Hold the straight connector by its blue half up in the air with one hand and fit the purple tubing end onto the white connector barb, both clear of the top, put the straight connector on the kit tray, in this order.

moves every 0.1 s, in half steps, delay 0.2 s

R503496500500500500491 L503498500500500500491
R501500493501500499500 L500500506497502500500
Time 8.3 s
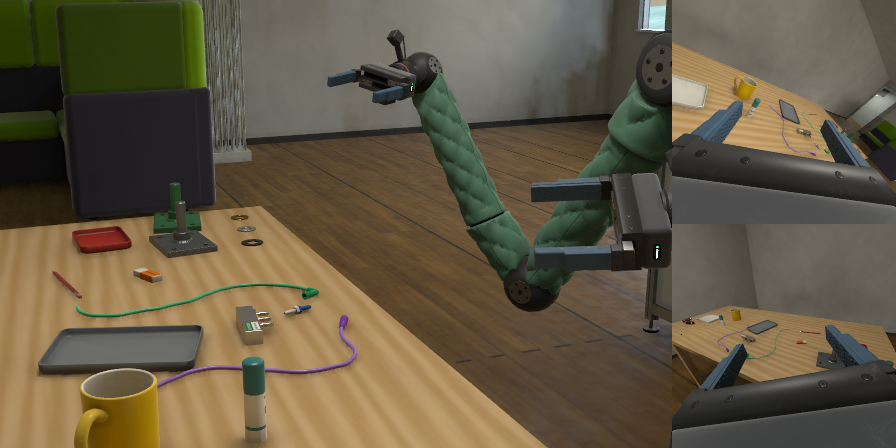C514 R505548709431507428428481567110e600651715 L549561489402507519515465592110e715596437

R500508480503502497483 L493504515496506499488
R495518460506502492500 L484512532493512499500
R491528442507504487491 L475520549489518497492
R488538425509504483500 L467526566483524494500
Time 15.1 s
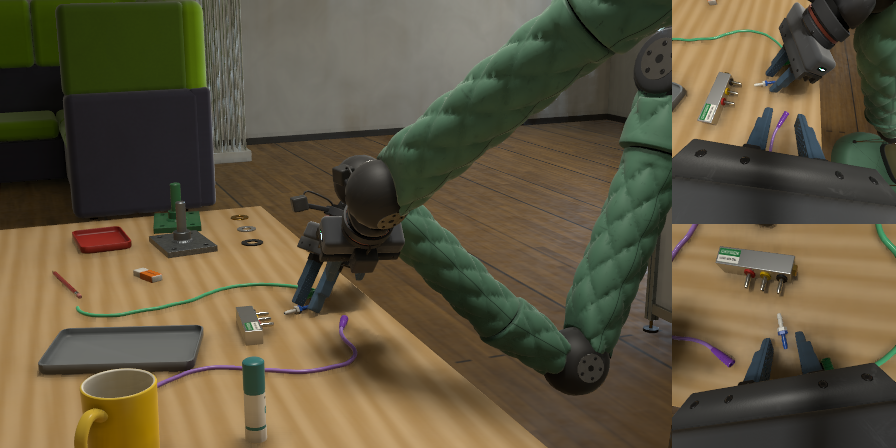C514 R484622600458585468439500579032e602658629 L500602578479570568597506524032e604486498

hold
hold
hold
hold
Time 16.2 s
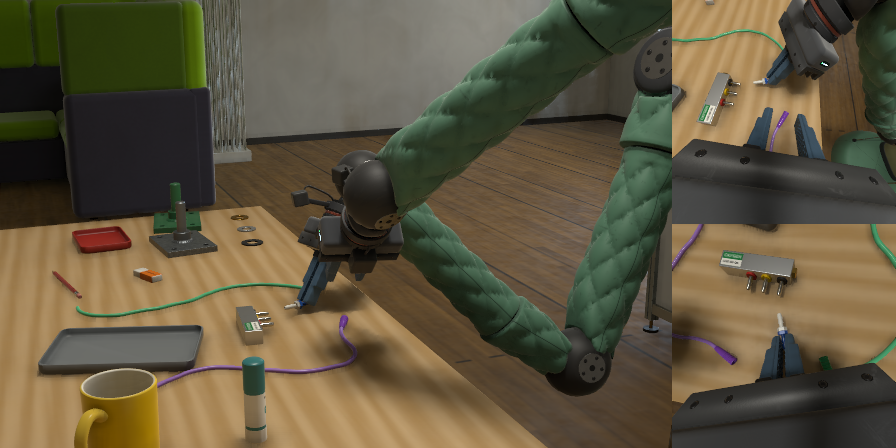C514 R485618600458585467438499578006e601656624 L500602578481571568598506521032e603487498

R513466502507470518500 L501510507487518496500e476532521
R511476497508468520500 L501512504487520496500e473538521
R511476494507468521500e488510559 L501512504487522496500e473540521
R511474494507466521500e485508565 L501512504486522497500e473544521
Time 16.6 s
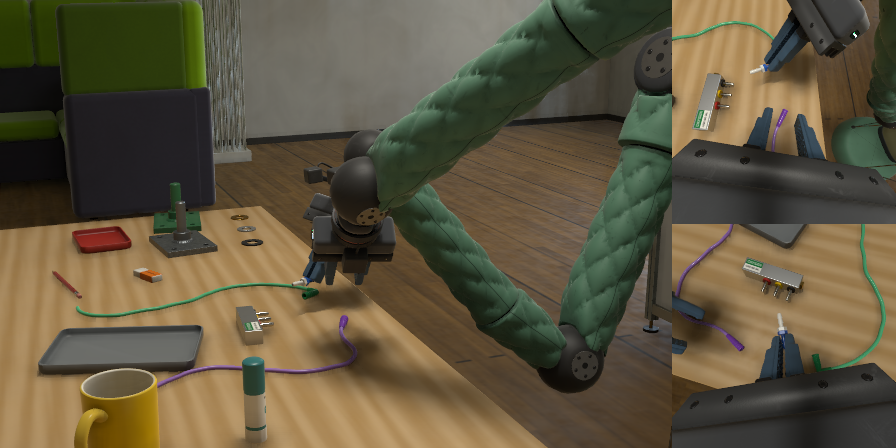C514 R488610601455581464426488566006e598657630 L499605579490576564599505509032e600489502

R513476496508466520500e487506555 L501510504486520497500e476544518
R513474496508468520500e487502544 L501508504489518497500e477542517
R513474496507468521500 L503508503492514497500e479540515
R511474497507468521500 L503502503493510499500e484534510
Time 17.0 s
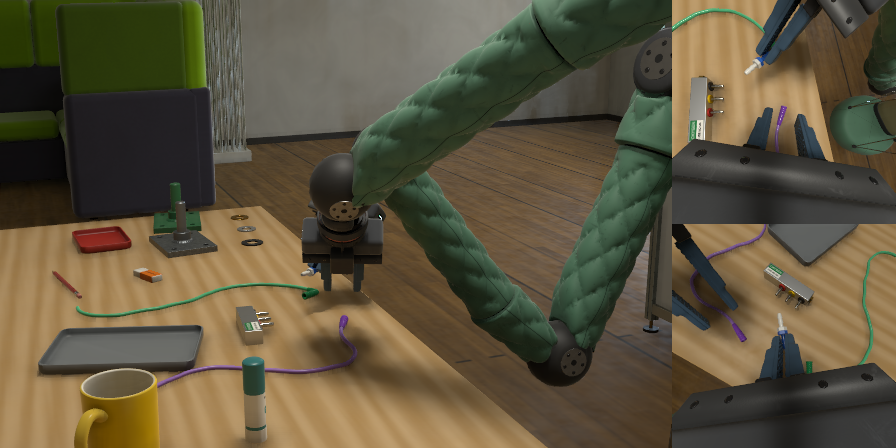C514 R489606600452577458416475549006e596658640 L499607580500582558600503496032e597493504

R513476496507466521500 L503500500494506500500
R513476496510466521500 L503500500497504500500
R513476496508468520500
R511476497507470518500
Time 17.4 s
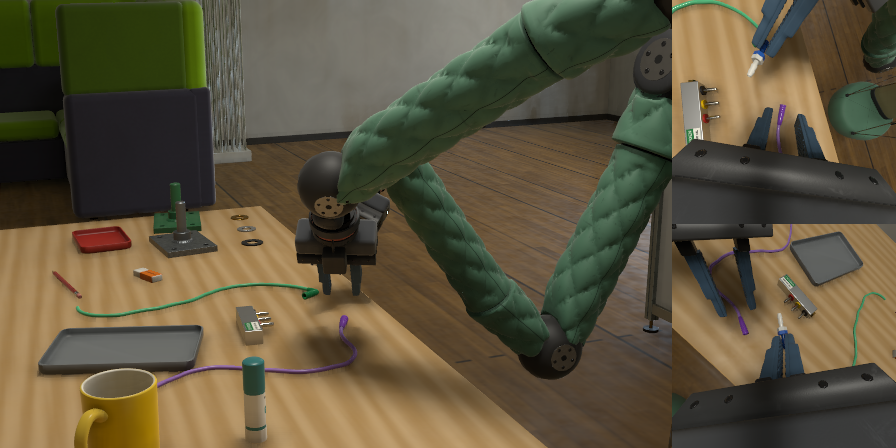C514 R491601599452572450413458524006e594659651 L499609580506585553599500487032e595496506

R513478496505474517500
R510482499504480513500
R509488497503486509500
hold
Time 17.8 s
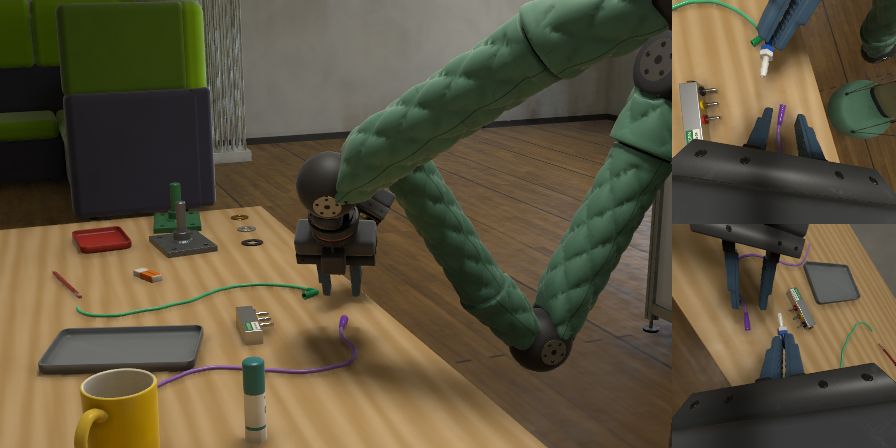C514 R493597599453569445416446504006e592658657 L499609581507585553599500487032e595496506

hold
hold
hold
hold
hold
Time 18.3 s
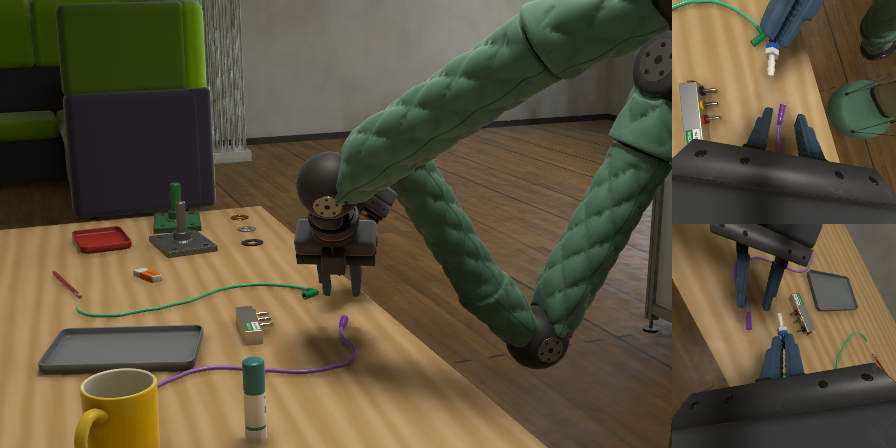C514 R494597599454568443417444500006e591658658 L499609581507585553599500487032e595496506

hold
L503506503e490538496
L504520507e489550491
R501496499501500501500 L504538510e483568491
L504544513e482570496
R503496500 L504542513e486568494
L504528510e489558494
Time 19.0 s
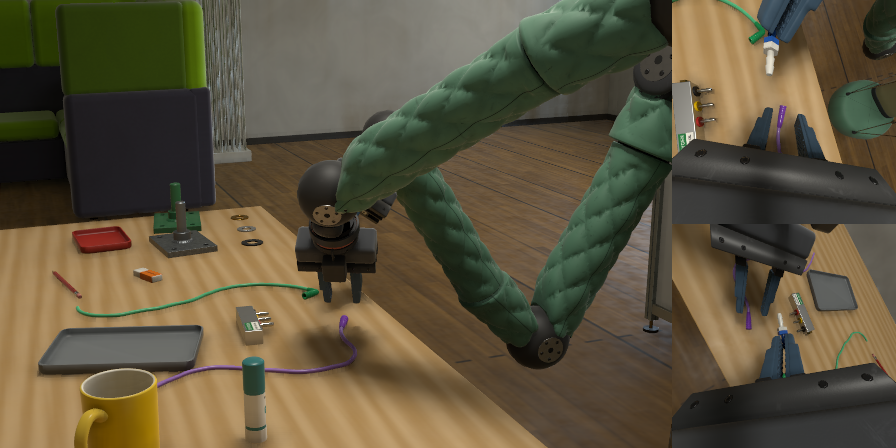C514 R494597599454568443417444500006e591658658 L499615582507585553599500487032e594505503

L503520506
L503514506
L503506503
hold
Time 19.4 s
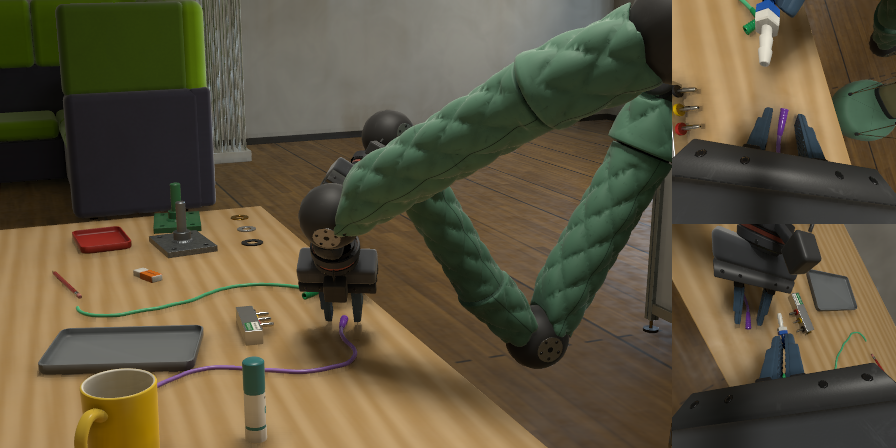C514 R494597599454568443417444500006e591658658 L499621584507585553599500487032e593510502

hold
L503496500500500500468
hold
hold
hold
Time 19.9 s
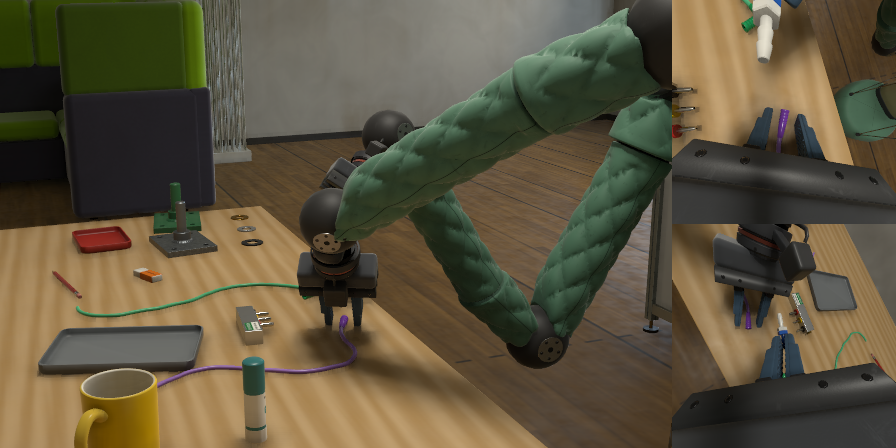C514 R494597599454568443417444500006e591658658 L499622584507585553599500487032e592511502

hold
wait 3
L501484496
L500468492500498500500
L496446487499496496500
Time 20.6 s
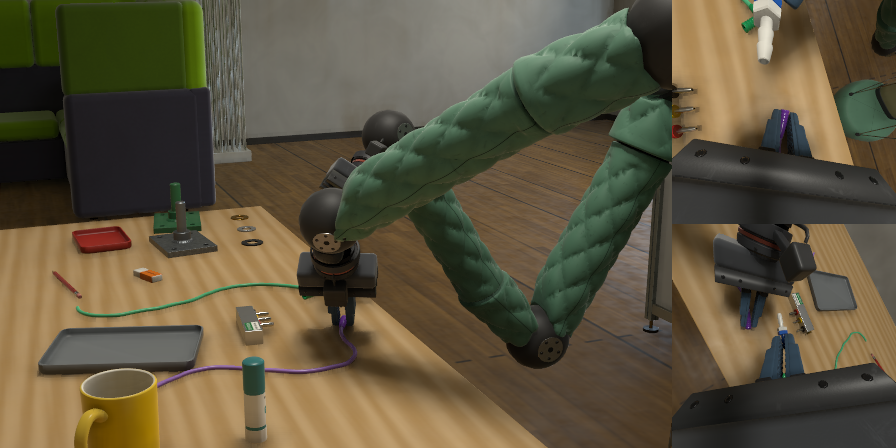C514 R494597599454568443417444500006e591658658 L499622584507585553599500487011e592511502

L493430487497494489500
L483418491495490480500e488478539
L476416496492486474500e481482555
L473422501490486473500e478510546
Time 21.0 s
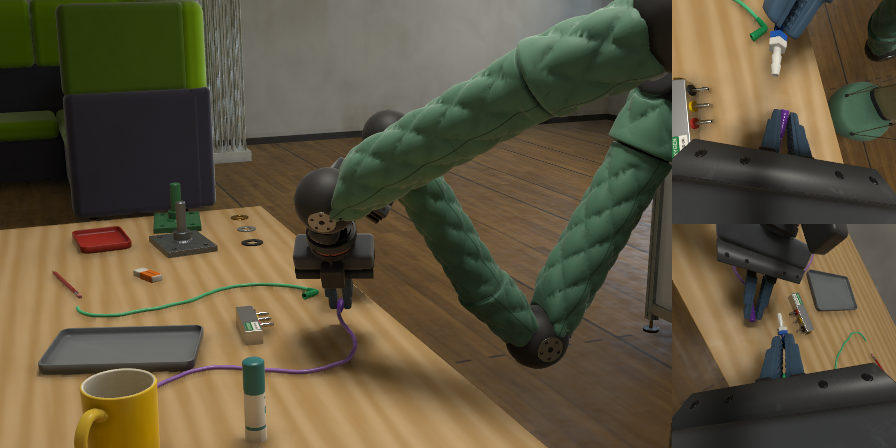C514 R494597599453568443417444500006e591658658 L498611582510585552599495490011e594504504

L479436498493488476500e480526534
L486452497496490482500e481526530
L492466497497492489500e486516528
L499482501e486522520
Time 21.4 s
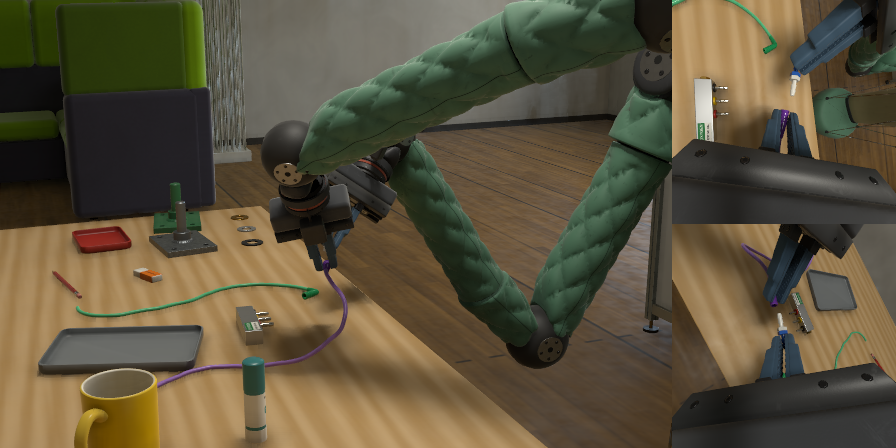C514 R494597599454568443417444500006e591658658 L492597582520585549597477500011e591502511

hold
L503496500
hold
hold
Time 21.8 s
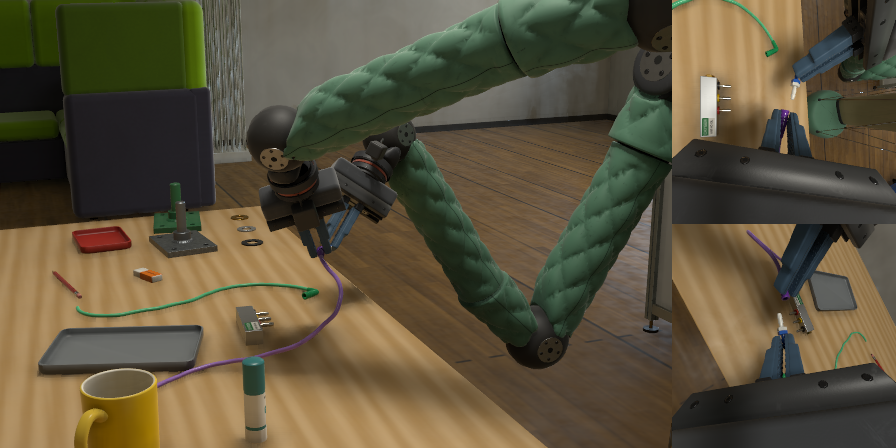C514 R494597599454568443417444500006e591658658 L491594582522585548596473503011e591502512

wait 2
L511502506497500500500
L518508513496500499500
L518506519
L511502520
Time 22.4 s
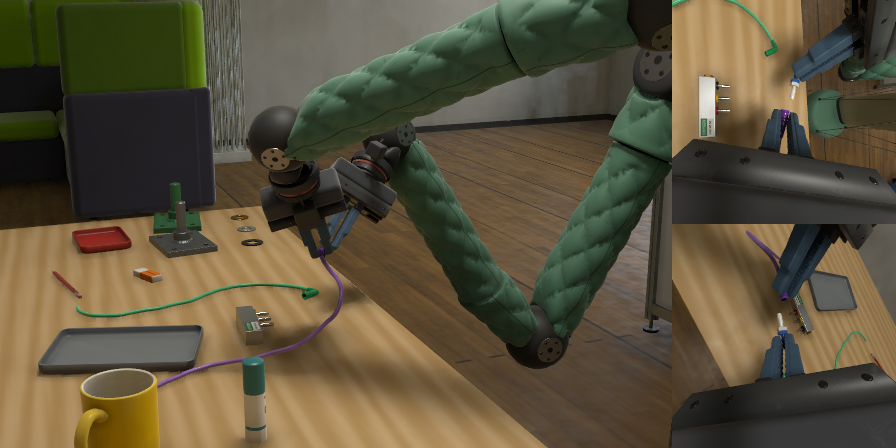C514 R494597599454568443417444500006e591658658 L493595583522585547596473503011e591501512

L507500518499500501500
L506500514e487530510
L504498510e489536503
L503498509e489538503
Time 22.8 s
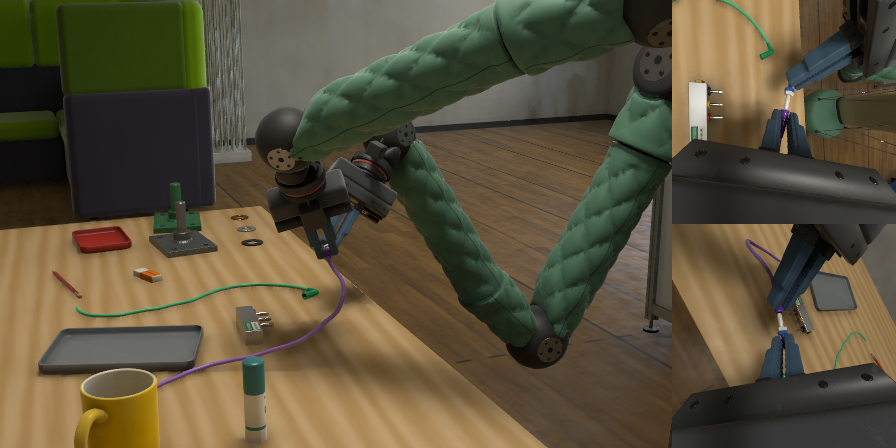C514 R494597599454568443417444500006e591658658 L494596587522586546596473504011e590501513

hold
hold
hold
R503496497498500516500 L504496507502498484500
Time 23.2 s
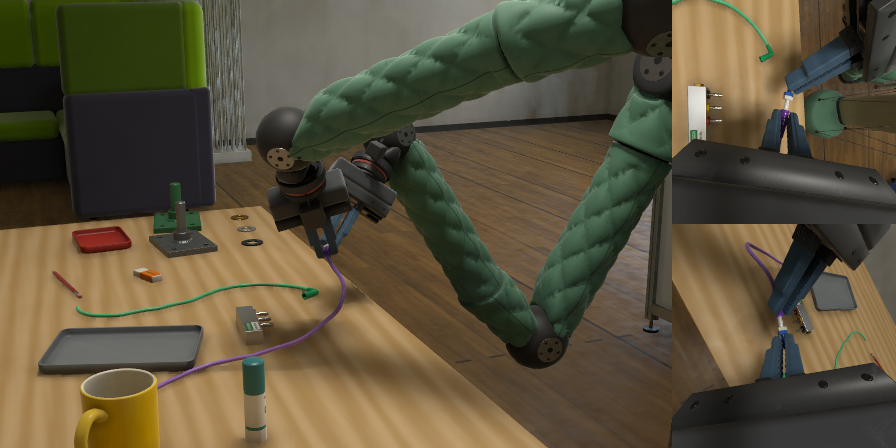C514 R494597599453568444417444500006e591658658 L494596588522586546596473504011e590503512

R503498497500500531500 L503496511500498469500
R503500500498500538500 L503500520500498463500e461588560
R501496499498500535500 L503498525502498467500e466594553
R504498496498500524500 L505500523503498477500
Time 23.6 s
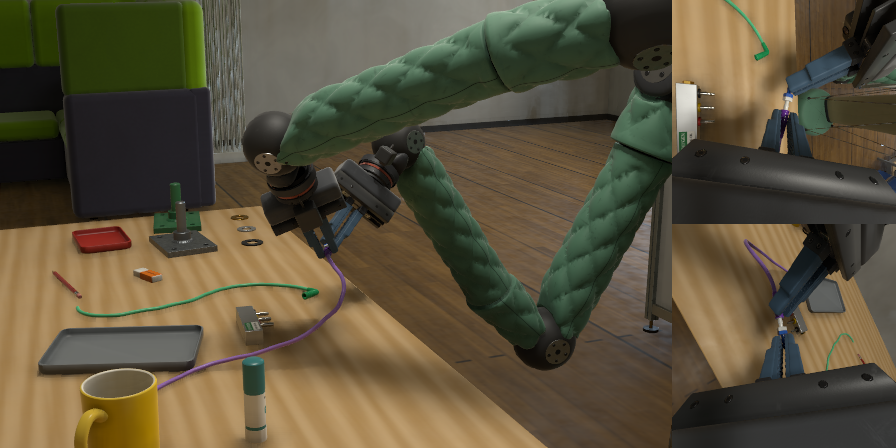C514 R494597599444561444426433501006e595660661 L494596589533582546592460504011e588507516

R504496493 L504498518
R504496490497498489500 L505496517503500511500
R506496489499496470500e454480478 L505498517503500528500
R504496487499494462500 L506498514501500538500
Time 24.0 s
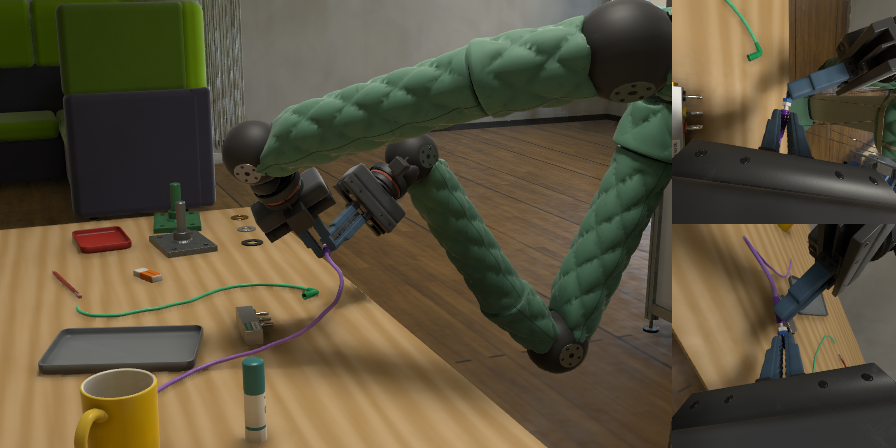C514 R493597600437555445433426502006e601663664 L493596592542578546587451505011e585516521

R503496489500494463500 L505498517502500537500
R502498490499496476500 L505498520504502524500
L505496523
L505498523
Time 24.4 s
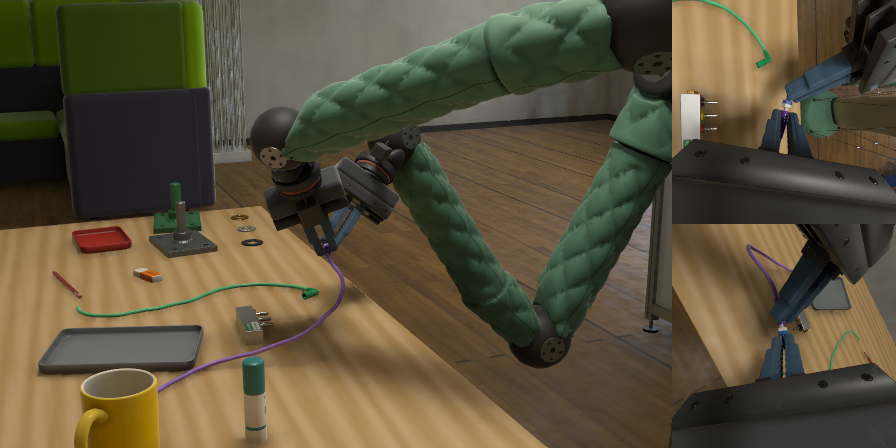C514 R494596600452568444418443500006e591658660 L493596593523586545596472504011e589507514

L504498518
R503496486497498500500 L504498507
L506496497
L506496492
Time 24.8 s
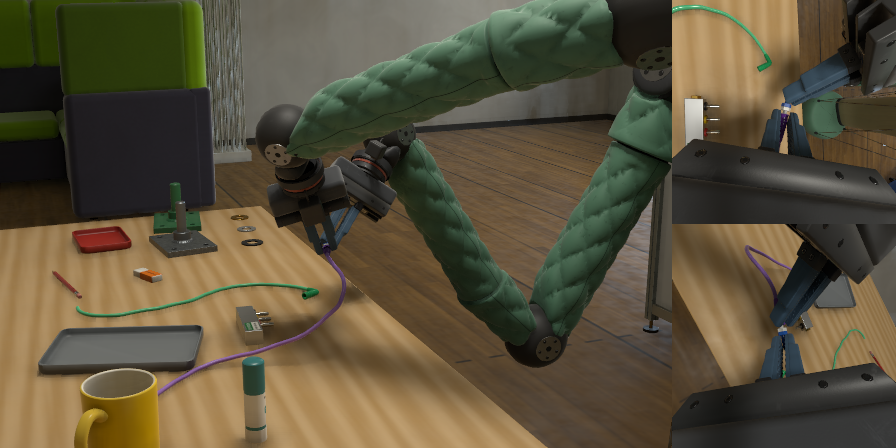C514 R493597600453569444418443500006e591658659 L493596594523586545596473504011e589507514

R503498492 L504498487
L503498489501500501500
L504496490
hold
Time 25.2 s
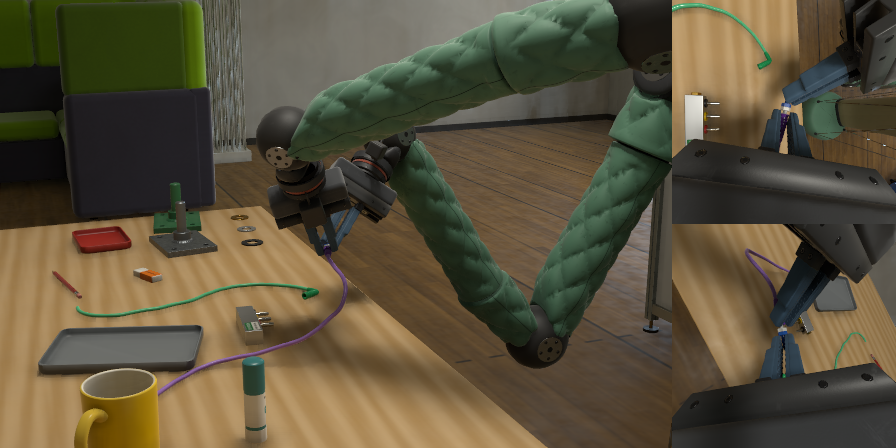C514 R494597598454568443417443500006e591658658 L494596592522585547596473504011e589508511

hold
hold
L501496499
L503496503499500499510
L503496503499500499506
